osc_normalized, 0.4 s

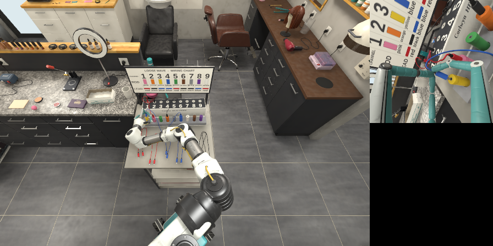R 797 -324 1033, 64 -71 -30, -12 30 -95, 2, tips 0 1 167, 13 0 170, -6 6 167. Base. Head -42 57. Camera 29 -53 2043, 40 -35 -85, -66 -75 0

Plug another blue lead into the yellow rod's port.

[0.046, -0.011, -0.054, 0.000, 0.000, 0.000, 1.00, 0.000, 0.000, 0.000, 0.000, 0.000, 0.000, 0.000, 0.000, 0.000, 0.000, 0.000, 0.000, 0.000, 0.000]
